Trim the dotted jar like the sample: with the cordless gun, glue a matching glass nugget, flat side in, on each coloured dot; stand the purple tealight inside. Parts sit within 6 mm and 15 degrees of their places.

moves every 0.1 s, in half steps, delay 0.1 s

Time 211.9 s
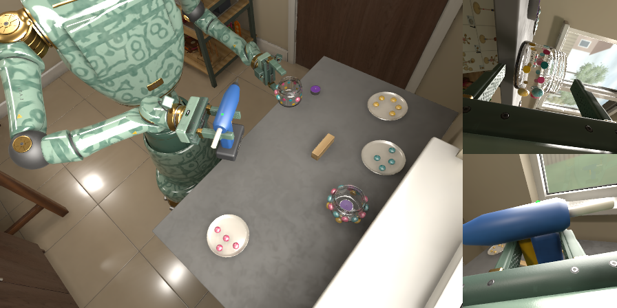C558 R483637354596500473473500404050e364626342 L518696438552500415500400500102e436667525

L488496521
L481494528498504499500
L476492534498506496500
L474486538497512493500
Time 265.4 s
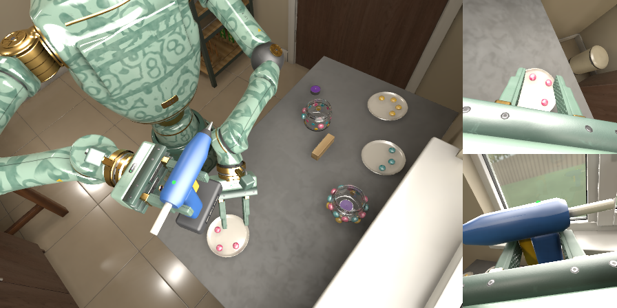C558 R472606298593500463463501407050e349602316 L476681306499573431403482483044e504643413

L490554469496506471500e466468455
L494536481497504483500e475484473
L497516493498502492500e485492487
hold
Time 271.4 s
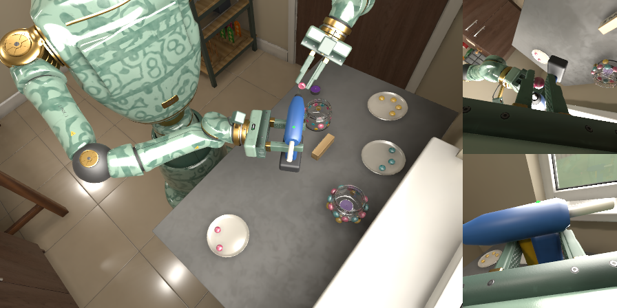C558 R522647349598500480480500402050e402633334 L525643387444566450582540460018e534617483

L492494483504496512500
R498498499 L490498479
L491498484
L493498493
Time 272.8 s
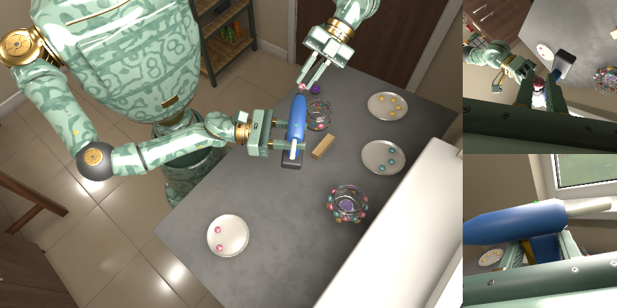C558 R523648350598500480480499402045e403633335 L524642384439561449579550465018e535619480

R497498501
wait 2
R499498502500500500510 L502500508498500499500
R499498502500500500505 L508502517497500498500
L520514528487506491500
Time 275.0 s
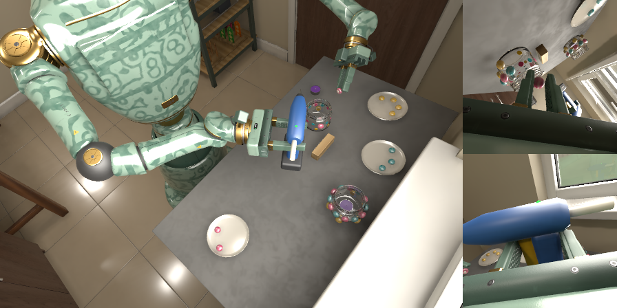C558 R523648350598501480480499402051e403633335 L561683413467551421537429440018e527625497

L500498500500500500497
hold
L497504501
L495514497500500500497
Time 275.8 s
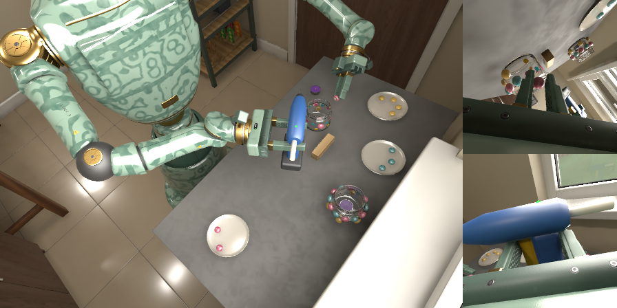C558 R523648350598501480480499402051e403633335 L559691411465550420537429440018e526631494

L477526487
L481512489
L486504493
L489500495500502500497
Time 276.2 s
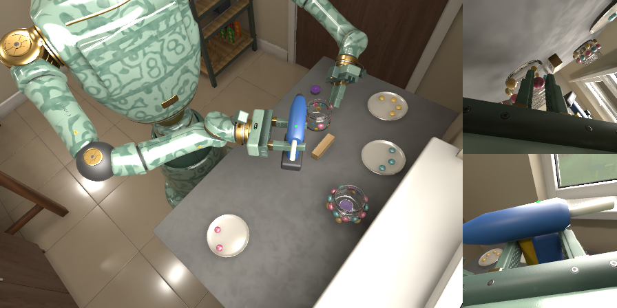C558 R523648350598501480480499402051e403633335 L555696408466550420537429440018e525635493

L492498497500502500497
L494498498
L494498498
L494498498
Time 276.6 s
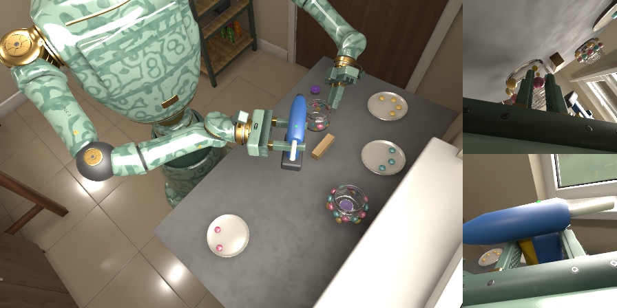C558 R523648350598501480480499402051e403633335 L553697407465550421536429439018e525635493

L496498499498500499510
L497498498498500499506
L497498498
hold
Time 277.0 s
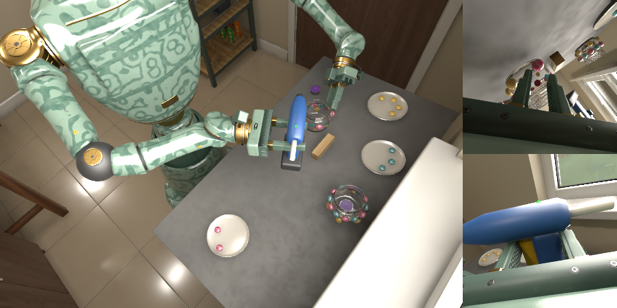C558 R523648350598501480480499402051e403633335 L553697407465550420536429440024e524635493

L497498501
hold
L497498501
hold
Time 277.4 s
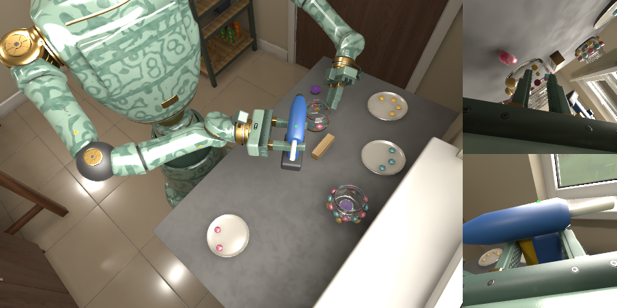C558 R523648350598501480480499402051e403633335 L552696407465550420536429440024e524635493

hold
hold
hold
hold
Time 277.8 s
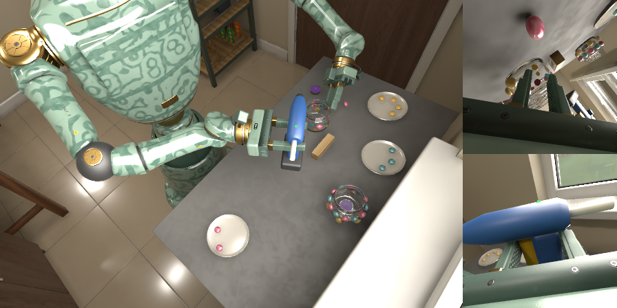C558 R523648350598501480480499402051e403633335 L552696407465550420536429440024e524634493

hold
hold
hold
hold
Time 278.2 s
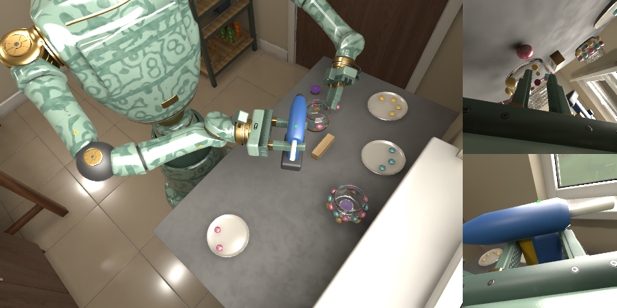C558 R523648350598501480480499402051e403633335 L552696407465550421536429440024e524634493

hold
hold
hold
hold
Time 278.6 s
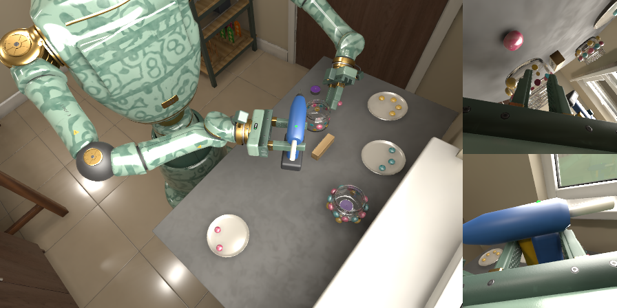C558 R523648350598501480480499402051e403633335 L552696407465550420536429440024e524634493

hold
L503498502
L508498506
L513494509
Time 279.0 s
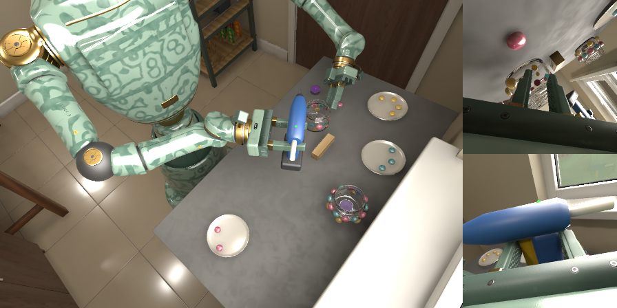C558 R523648350598501480480499402051e403633335 L553696407465550420536429440024e524634493

L520488514501500498500
L523466516500502493500
L523444516500506483500
L520434514501512467500
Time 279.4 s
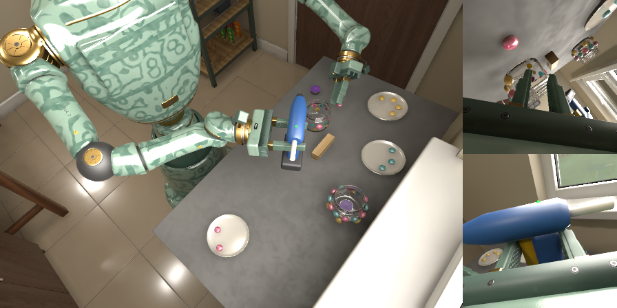C558 R523648350598501481481499402051e403633335 L557692410466551421533428439024e525632494

L516436509501518450500
L513458506500528432500
L511478502501536418520
L507494500503542410500
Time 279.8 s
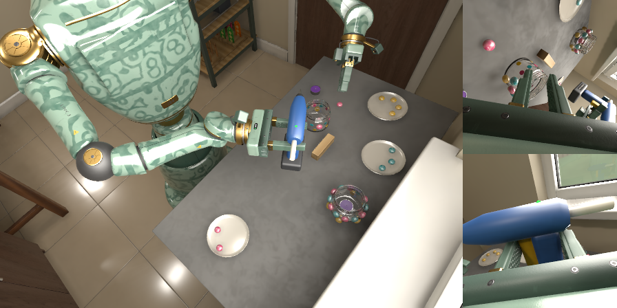C558 R523648350598500480480499402051e403633335 L560681411478563426491423437026e527619500

L506500499505546409500
L506502499503550410500
L507502500504552413500
L507508505504548423500
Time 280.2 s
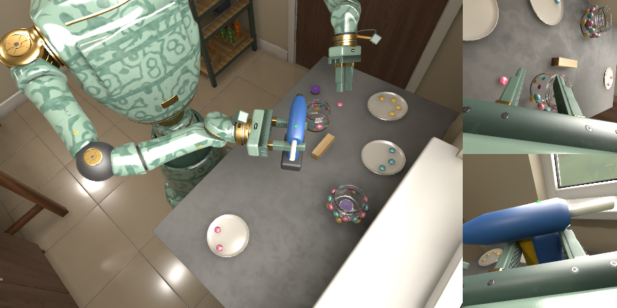C558 R523648350598500480480499402051e403633335 L562681411499573432426454451044e528609502

L506518509502540433500
L505534518502530451500
L505544525501520467500
L503540524501512481500
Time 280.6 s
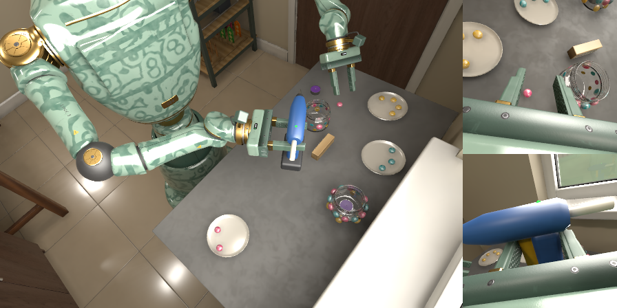C558 R523648350598501480481499402051e403633335 L563686413513572431404493475044e527606503

L504528519501506491500
L500512510501502496500
hold
hold
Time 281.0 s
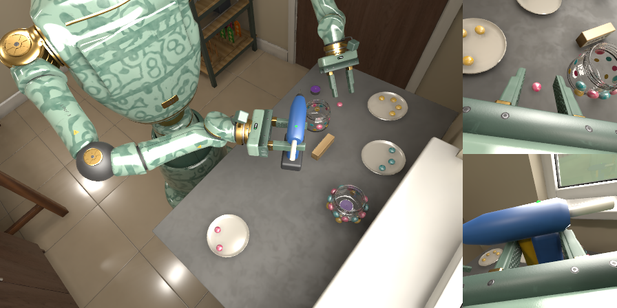C558 R523648350598501480481499402051e403633335 L564692416515571431402500479044e527608503

hold
L498506499500500500480
L498516499
L497530498499502502500
L497538498
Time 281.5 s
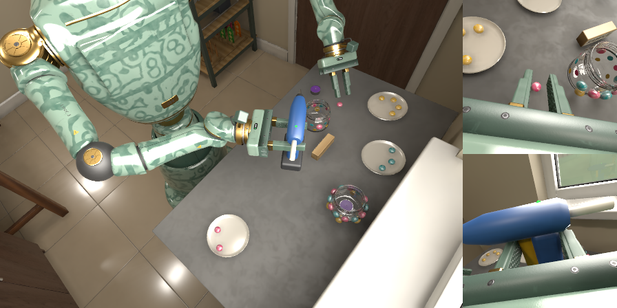C558 R523648350598501480480499402051e403633335 L564693416515571431402500479024e527610503

L497538498
L497532501
L497522501
L499514502
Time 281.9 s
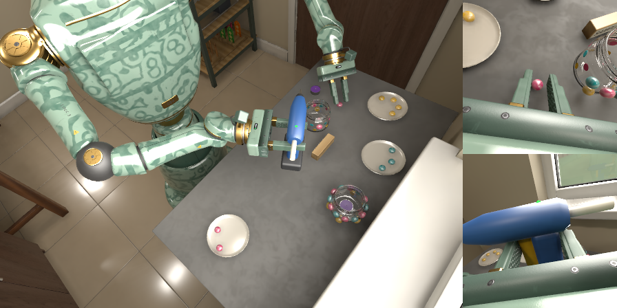C558 R523648350598501480481499402051e403633335 L564701416514571431402499480024e525619503

hold
hold
hold
L500498500500500500488
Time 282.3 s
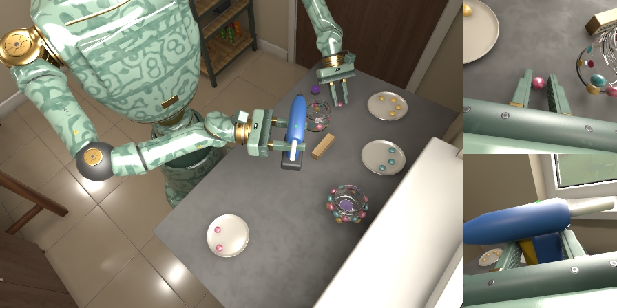C558 R523648350598501480480499402051e403633335 L564703416514571431402499479024e525621503

hold
hold
hold
L497500501500500500494
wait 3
L499490502
